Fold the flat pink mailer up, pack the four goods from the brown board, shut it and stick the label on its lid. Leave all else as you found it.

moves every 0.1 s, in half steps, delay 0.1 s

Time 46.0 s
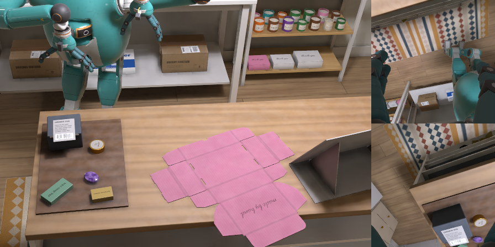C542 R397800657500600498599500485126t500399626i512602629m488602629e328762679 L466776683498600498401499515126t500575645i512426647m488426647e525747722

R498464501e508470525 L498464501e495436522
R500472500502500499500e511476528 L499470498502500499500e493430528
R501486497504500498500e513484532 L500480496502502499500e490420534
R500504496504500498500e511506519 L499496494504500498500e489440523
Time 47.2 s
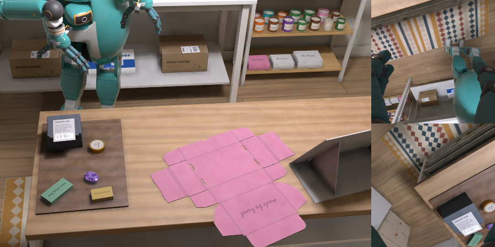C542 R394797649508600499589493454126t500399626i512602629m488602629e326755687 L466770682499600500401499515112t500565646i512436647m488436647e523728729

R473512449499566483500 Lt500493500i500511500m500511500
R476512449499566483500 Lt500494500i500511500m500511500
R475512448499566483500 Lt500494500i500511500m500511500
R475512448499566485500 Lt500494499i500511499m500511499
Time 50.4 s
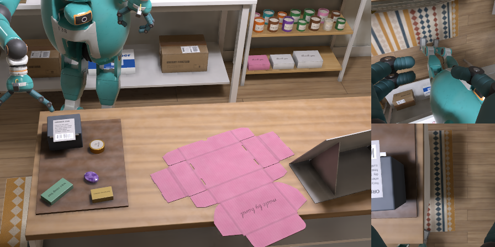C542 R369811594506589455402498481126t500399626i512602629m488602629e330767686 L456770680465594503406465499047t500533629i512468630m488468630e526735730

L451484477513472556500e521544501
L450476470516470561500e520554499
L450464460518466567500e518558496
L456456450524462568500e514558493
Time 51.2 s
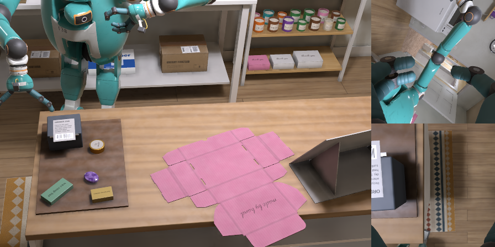C542 R369811595506589456402498481126t500399626i512602629m488602629e330767686 L438752658404523487489420441047t500533629i512468630m488468630e532758727

L507466388554458576500
L513484379562460575500e487570464
L517508372568462574500e481566460
L516530366576462570500e474562455
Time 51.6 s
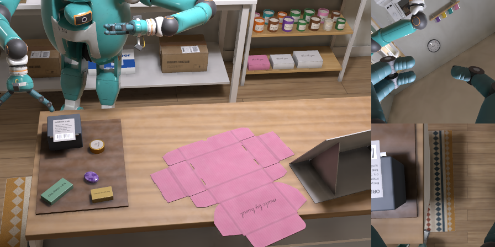C542 R369811595506589456402498481126t500399626i512602629m488602629e329767686 L440747632410482459544463418047t500533629i512468630m488468630e529773719

L509548365580464566500e467556449
L504564369583468562500e464540444
Re499496498 L495578378587470558500
L487592389593472551500
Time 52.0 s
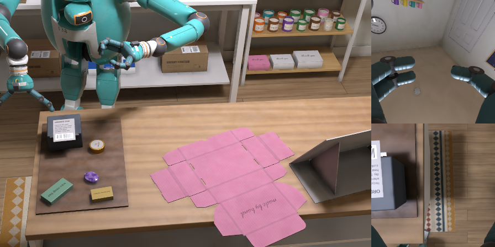C542 R369812595506589456402498481126t500399626i512602629m488602629e329767686 L441761603434482427563538433047t500533629i512468630m488468630e521782707

L482596407592474545500
L482610429594474539500e459492446
L481612451593474533500e461492450
L481610474592476529500e462482454
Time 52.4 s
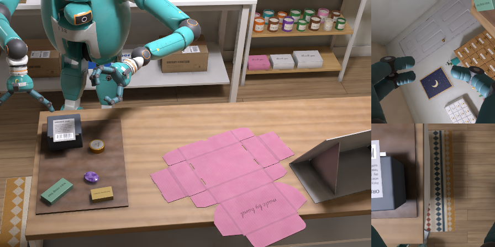C542 R369811594506589455402498481126t500399626i512602629m488602629e330766686 L437784587449519416551585489047t500533629i512468630m488468630e512781695

L481606493589478524500e464476457
L477592513585478521500e466470461
L475584532583478516500e468470465
L478572546579480513500e468470466
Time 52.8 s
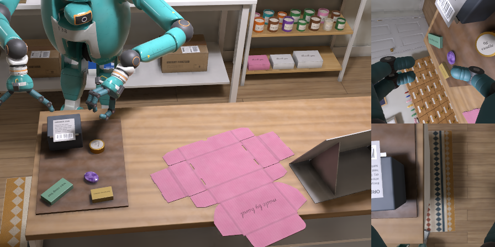C542 R369811595506589456402498481126t500399626i512602629m488602629e329766686 L433806590456561434534579551047t500533629i512468630m488468630e505775687

L485552552576482510500e472468474
L493538554571482510500e476468478
L501524553564480509500e481470483
L509514551560478509500e486472489
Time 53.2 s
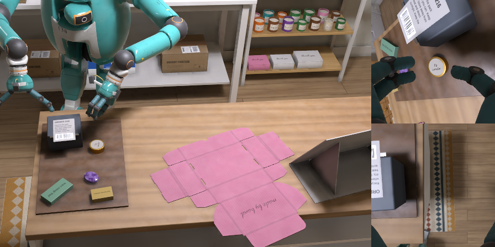C542 R369811594506589455402498481126t500399626i512602629m488602629e329766686 L431816602457584466518544588047t500533629i512468630m488468630e500769682

L513500545553478510500e492474493
L516494539547480511500e496476495
L518490533543482511500e496480497
L516478528536482510500e497480499
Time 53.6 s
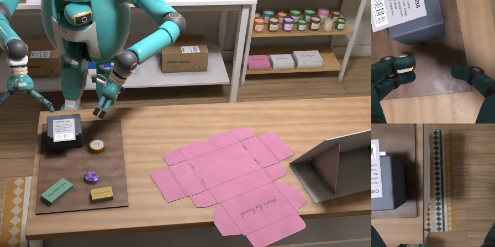C542 R369811594506589455402498481126t500399626i512602629m488602629e329766686 L434815611454588491501511599047t500533629i512468630m488468630e499764681

L514480524533484509500e499482498
L513484523530486508500e499486498
L509482518524490508500e500488500
L507476514520492508500e501488502
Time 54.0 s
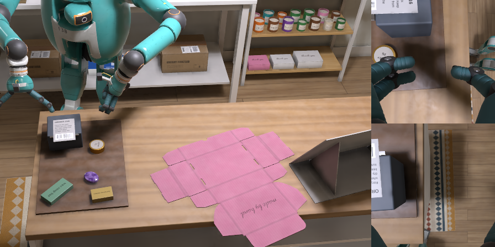C542 R369811594506589455402498481126t500399626i512602629m488602629e329766686 L437810616448586505491489599047t500533629i512468630m488468630e499760681

L506484513516492506500e500492500
L504492509512494503500e500496500
L502490504506498504500e498496501
L501496502504500503500
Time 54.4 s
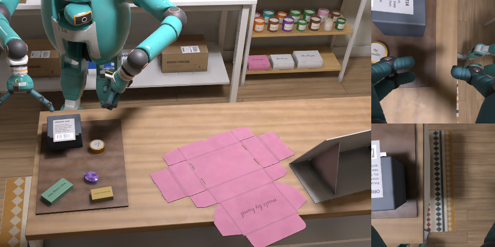C542 R369811594506589455402498481126t500399626i512602629m488602629e329766686 L437807618446583510487480597047t500533629i512468630m488468630e499759681

hold
hold
hold
hold
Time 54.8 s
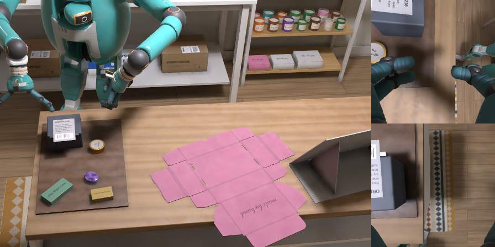C542 R369811594506589455402498481126t500399626i512602629m488602629e330766686 L437807618445583511487479597047t500533629i512468630m488468630e498759681

hold
B500502501
B501505502
B501508502
R504500498 B501511503
